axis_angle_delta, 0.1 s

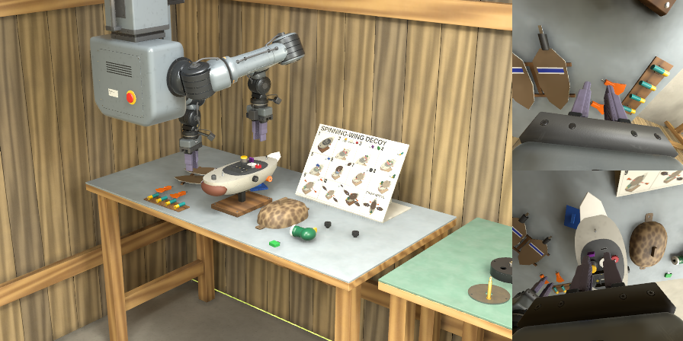R 470 -120 1052, -1 0 -100, -1 -100 0, 24. L 331 121 913, 0 0 -100, -96 -26 0, 27. Base. Camera -1668 -2050 1941, 70 64 -34, 67 -74 -1

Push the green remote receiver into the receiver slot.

right position: 0.0 0.0 0.0; rotation: -0.40 0.87 0.29 0.2
left position: 0.0 0.0 0.0
base: -0.3 -0.1 0.0
